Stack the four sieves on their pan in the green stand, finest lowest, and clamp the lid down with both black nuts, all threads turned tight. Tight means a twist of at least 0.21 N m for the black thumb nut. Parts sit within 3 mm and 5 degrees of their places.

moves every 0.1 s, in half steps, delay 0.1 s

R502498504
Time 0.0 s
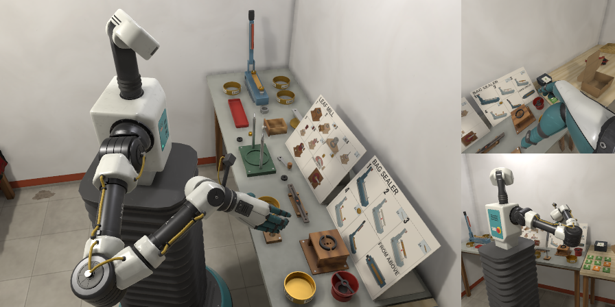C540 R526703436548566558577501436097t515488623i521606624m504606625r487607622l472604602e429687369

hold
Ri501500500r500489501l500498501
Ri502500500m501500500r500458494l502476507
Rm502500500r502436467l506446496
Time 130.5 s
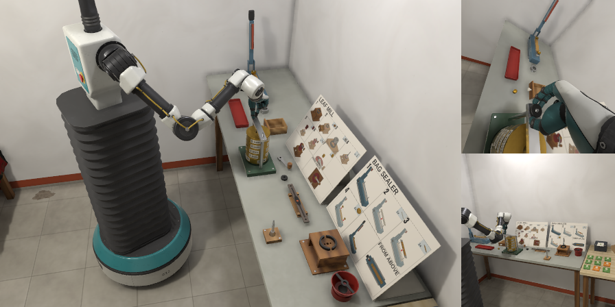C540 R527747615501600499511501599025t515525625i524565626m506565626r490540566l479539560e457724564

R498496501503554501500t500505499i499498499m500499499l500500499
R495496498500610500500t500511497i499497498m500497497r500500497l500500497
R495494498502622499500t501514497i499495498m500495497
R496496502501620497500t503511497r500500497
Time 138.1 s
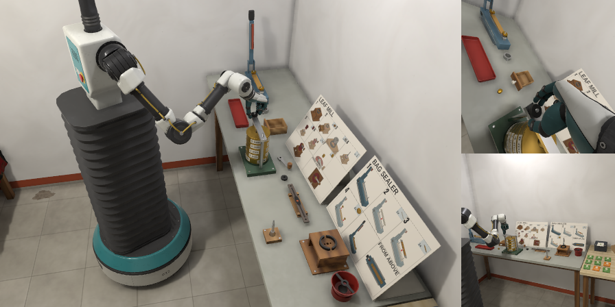C540 R527748615501600498560501580031t515524624i524569626m507569626r490540566l478539560e449731563

R498496501501378502500t500504500i500494500m500494500
R499494503503412501500t500504500i500494500m500499500
R497494503503494501500t500504500i500499499
R496496500501574502500t500504499i500498499m500498499
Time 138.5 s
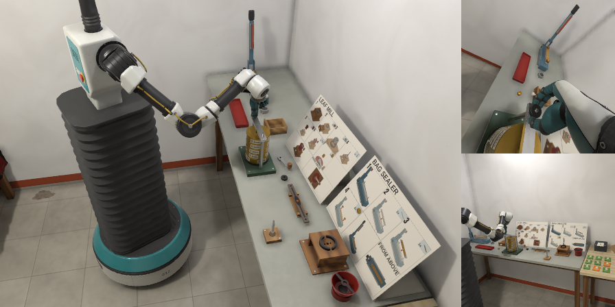C540 R527748616501600499512501599026t516525625i524565626m507566626r490540566l478539560e457724563

R496496500500614500500t500509498i499497499m499495498r500501498l501500498
R496496502502622499500t502512497i499493499m499493498r500500497
R497496503501620497500t503510497l501500497
R499496503501618497500t503511497i499492498m500492498r500500497
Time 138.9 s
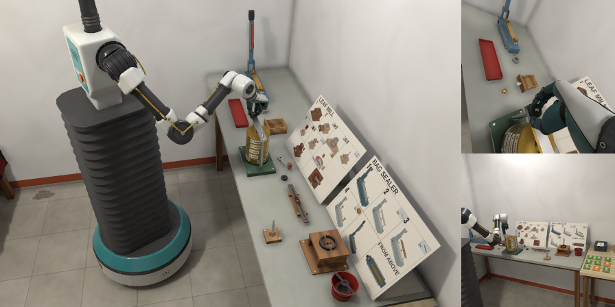C540 R527748615500600500578500563024t514527624i524565626m506565626r490540564l479539557e446734566

R499496503500620500500r500500497l501500497
R496496502500620500500m500494498r500500497
R496494502498620501500
R496496502497622499500t502509498i499495498m500496498l500500499
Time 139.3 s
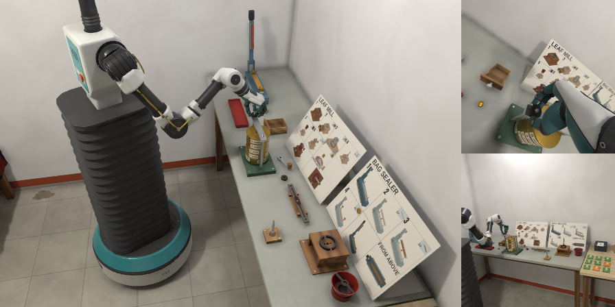C540 R527748615500600501599500488023t515527624i524565626m506564626r490540561l479539555e439739589

R497496503497622499500t500502500i500499500m500499500r500500501l500500501
R495494504497612499500t500499500i500501500m500501500
R497494503498574501500t500497500i500503500m500503500
R496494502t501495500i500506500m500506500
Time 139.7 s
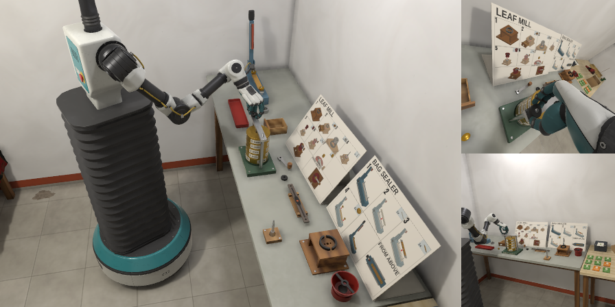C540 R527747615501600500568500427027t514525624i525566626m506567626r490540562l479539555e442732605

Rt501493500i499508500m500508499r500500502l500500502
Rt501497500i499506500m500506499
R496496502499500498500m500502499r500500502l500500503
Rt500501500i500500499r500500502
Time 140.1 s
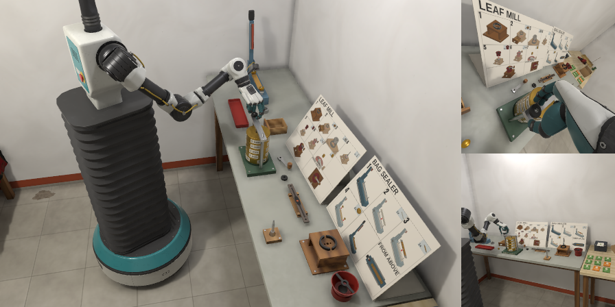C540 R527747615500600500566499425039t515520624i524574626m506574625r490540564l479539557e443732605

R498498501500490500500i500499500l500500502
R498498501501450502500r500500502
R498498501500408500500r500501501
R496498500500384500500
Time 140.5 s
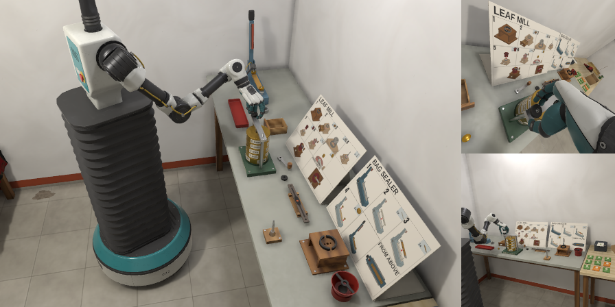C540 R527748616500600500585500448038t515521624i524573626m506573625r490540566l479539559e440736600

R495496498500380500500
R497496499500378500500
R498496501500380500500
R499496503502382499500
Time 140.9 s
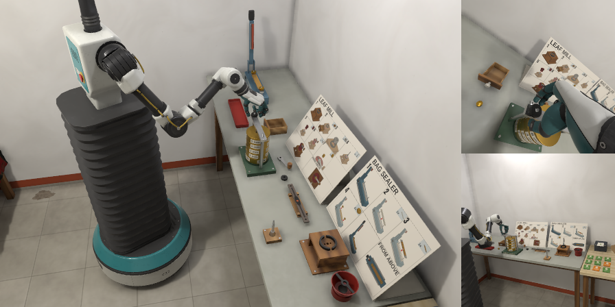C540 R527748615500600499597501525038t515521624i524573626m506573625r490540566l479539559e441738579

R496494502502382499500t500504500i500494500m500496500
R496494502503380501500t500505500
R496494502501378502500i500494499m500496500
R498496501501378502500t500504500i500494499m500496500
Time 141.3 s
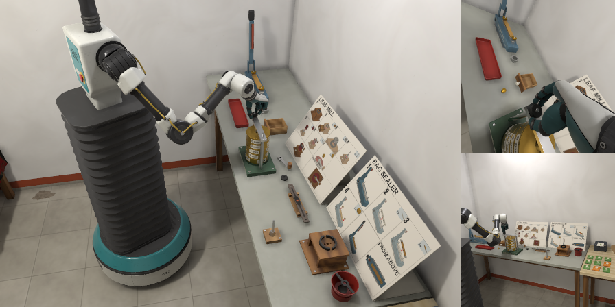C540 R527748615500600498549501587029t515525624i524567625m506569625r490540566l479539559e451730562

R498494501503388501500t500504500i500495500m500496500
R499494503503462501500t500499500i500501500m500496500
R498494501503548501500m500496500
R496496500502606499500m500496501
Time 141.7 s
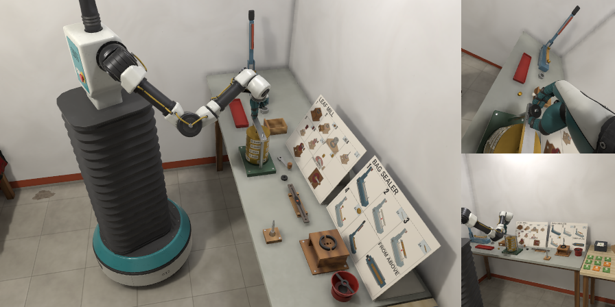C540 R527748616500600499522501598027t515524625i524566625m506565625r490540566l479539559e455725562

R495496498502620499500m500498500
R496496502502620499500t500505499i500498500m500498499
R498498501500620500500t501510498i500496499m500496497r500500498l500500498
R498498501499620498500t501512497i499494499m500494497r500500497l501500497
